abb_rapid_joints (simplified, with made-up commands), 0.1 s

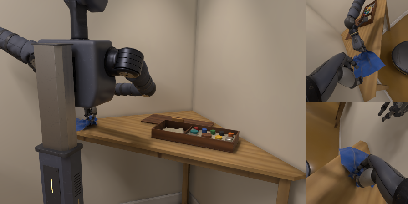R joints 62 -5 -91 71 81 -49 -30, 399 223 50, 0 0 -100, -20 98 0, 0, tips 15 40 122, 16 55 123, 7 45 63, -10 43 56, -22 42 51. L joints 29 118 -59 124 143 -34 -75, 316 406 202, 0 0 -100, -61 79 1, 17, tips 15 -25 125, 15 -69 125, 6 -43 75, -10 -40 66, -21 -39 60. Torso joints 747. Base. Camera -895 -743 550, 89 38 -24, 40 -92 1
T_ROB_R: MoveAbsJ [61.8,-5.5,-91.1,71.4,80.6,-49.4,-30.2], v10, fine, tool0;
T_ROB_R: g_MoveTo 0.0;
T_ROB_R: Set_thumb [15.4,40.5,122.0];
T_ROB_R: Set_index [16.4,55.1,123.4];
T_ROB_R: Set_middle [6.6,44.8,62.6];
T_ROB_R: Set_ring [-9.8,43.2,56.4];
T_ROB_R: Set_little [-21.9,42.0,51.0];
T_ROB_L: MoveAbsJ [28.6,118.3,-59.3,123.8,143.2,-33.8,-75.2], v10, fine, tool0;
T_ROB_L: g_MoveTo 16.8;
T_ROB_L: Set_thumb [14.8,-24.6,124.5];
T_ROB_L: Set_index [14.7,-69.5,125.4];
T_ROB_L: Set_middle [6.3,-43.3,74.6];
T_ROB_L: Set_ring [-10.0,-40.5,66.3];
T_ROB_L: Set_little [-21.4,-39.1,59.8];
Set_torso [746.7];
Set_base [0.0,0.0,0.0];

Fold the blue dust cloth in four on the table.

T_ROB_R: MoveAbsJ [62.0,-3.2,-90.5,73.0,80.8,-49.7,-30.4], v100, fine, tool0;
T_ROB_R: Set_thumb [16.6,49.4,118.6];
T_ROB_R: Set_index [18.1,44.9,119.3];
T_ROB_R: Set_middle [6.6,44.9,63.3];
T_ROB_R: Set_ring [-10.1,42.5,56.7];
T_ROB_R: Set_little [-21.6,41.9,51.4];
T_ROB_L: g_MoveTo 17.1;
T_ROB_L: Set_thumb [14.9,-24.3,124.6];
T_ROB_L: Set_index [14.9,-69.1,125.3];
T_ROB_L: Set_middle [6.3,-43.2,74.6];
T_ROB_L: Set_ring [-10.1,-40.2,67.0];
T_ROB_L: Set_little [-21.2,-39.8,59.6];
